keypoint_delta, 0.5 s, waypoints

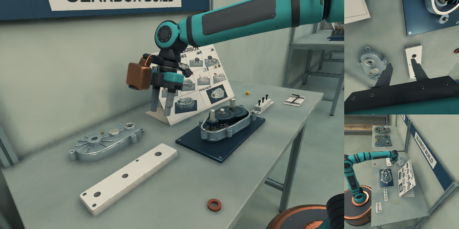R -59 257 589, -25 93 -27, 74 0 -67, 50. Camera 382, -4 42 91, 100 8 0

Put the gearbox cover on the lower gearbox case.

R375502504537511477571510554
